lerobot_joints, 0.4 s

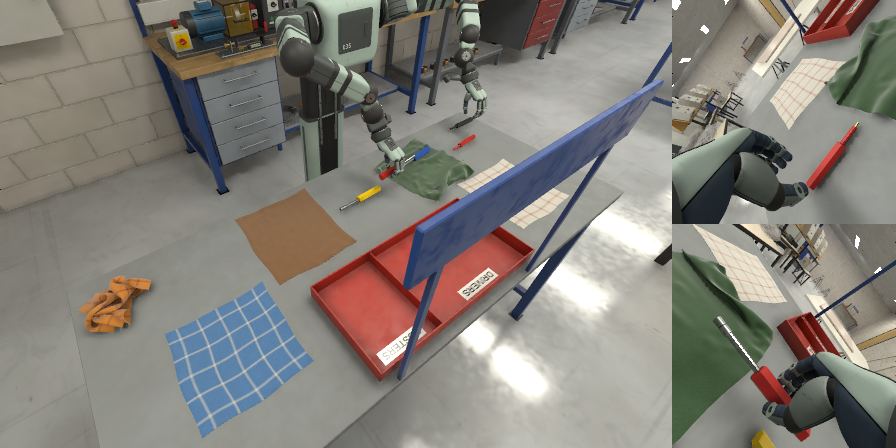R joints 97 32 56 109 40 36 -33, 505 -118 77, 0 0 -100, 98 17 0, 15, tips 13 23 104, 18 51 105, 3 51 105, -10 53 102. L joints 122 74 34 123 35 31 -54, 444 332 112, 0 0 -100, -100 -4 0, 30, tips 13 -18 105, 17 -60 105, 4 -61 105, -11 -61 102. Torso joints 838. Base. Camera 1146 -794 770, -57 39 -72, 58 82 -1
{"right_j1.pos": 97.2, "right_j2.pos": 32.0, "right_j3.pos": 56.0, "right_j4.pos": 108.9, "right_j5.pos": 40.5, "right_j6.pos": 36.1, "right_j7.pos": -32.7, "right_grip.pos": 19, "right_thumb_x.pos": 13.1, "right_thumb_y.pos": 22.9, "right_thumb_z.pos": 103.9, "right_index_x.pos": 18.3, "right_index_y.pos": 51.0, "right_index_z.pos": 104.9, "right_middle_x.pos": 3.2, "right_middle_y.pos": 51.1, "right_middle_z.pos": 104.9, "right_ring_x.pos": -9.8, "right_ring_y.pos": 52.9, "right_ring_z.pos": 102.0, "left_j1.pos": 122.0, "left_j2.pos": 74.3, "left_j3.pos": 33.8, "left_j4.pos": 123.3, "left_j5.pos": 34.8, "left_j6.pos": 31.4, "left_j7.pos": -54.4, "left_grip.pos": 37, "left_thumb_x.pos": 12.7, "left_thumb_y.pos": -17.9, "left_thumb_z.pos": 104.7, "left_index_x.pos": 17.2, "left_index_y.pos": -60.5, "left_index_z.pos": 105.4, "left_middle_x.pos": 3.6, "left_middle_y.pos": -60.7, "left_middle_z.pos": 105.4, "left_ring_x.pos": -10.7, "left_ring_y.pos": -61.2, "left_ring_z.pos": 102.0, "t1.pos": 838.1, "forward.pos": 0.0, "left.pos": 0.0, "turn_left.pos": 0.0}

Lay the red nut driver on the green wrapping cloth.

{"right_j1.pos": 94.5, "right_j2.pos": 15.0, "right_j3.pos": 60.9, "right_j4.pos": 104.8, "right_j5.pos": 52.3, "right_j6.pos": 38.6, "right_j7.pos": -16.9, "right_grip.pos": 1, "right_thumb_x.pos": 13.4, "right_thumb_y.pos": 41.1, "right_thumb_z.pos": 98.0, "right_index_x.pos": 17.4, "right_index_y.pos": 40.1, "right_index_z.pos": 101.0, "right_middle_x.pos": 3.8, "right_middle_y.pos": 44.9, "right_middle_z.pos": 102.3, "right_ring_x.pos": -9.6, "right_ring_y.pos": 50.3, "right_ring_z.pos": 101.1, "left_j1.pos": 122.0, "left_j2.pos": 74.3, "left_j3.pos": 33.8, "left_j4.pos": 123.3, "left_j5.pos": 34.7, "left_j6.pos": 31.4, "left_j7.pos": -54.4, "left_grip.pos": 37, "left_thumb_x.pos": 12.6, "left_thumb_y.pos": -18.1, "left_thumb_z.pos": 104.6, "left_index_x.pos": 17.2, "left_index_y.pos": -61.0, "left_index_z.pos": 105.1, "left_middle_x.pos": 3.7, "left_middle_y.pos": -60.8, "left_middle_z.pos": 105.4, "left_ring_x.pos": -10.6, "left_ring_y.pos": -60.5, "left_ring_z.pos": 102.0, "t1.pos": 838.2, "forward.pos": -0.1, "left.pos": 0.2, "turn_left.pos": 0.0}
